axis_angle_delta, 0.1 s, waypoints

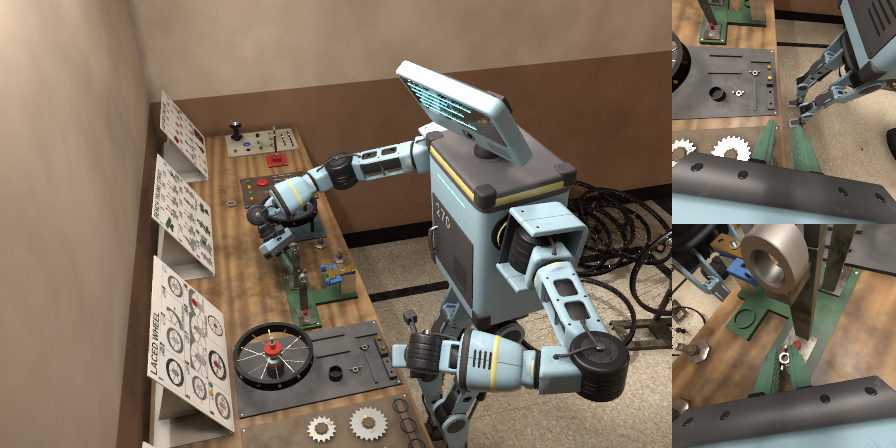R 492 -248 49, -44 51 -74, 77 64 -1, 15. L 307 307 178, -15 -59 -79, -96 27 -1, 23. Base. Camera 678 1087 1166, -19 -79 -58, -97 25 -1

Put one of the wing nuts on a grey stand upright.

right position: 0.1 0.1 -0.5; gripper: 0.0
left position: 0.0 0.0 0.0
base: 0.0 0.0 0.0
